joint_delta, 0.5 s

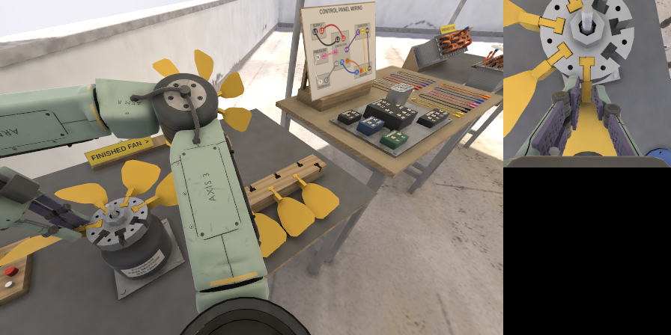R joints -7 114 -84 101 -64 112 4, 479 342 187, 9 -34 -94, -96 -27 0, 19. Torso joints 604. Base. Camera 238 -6 559, 73 -5 -69, -7 -100 0

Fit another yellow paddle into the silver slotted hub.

R505519523485515522482507 B500500500
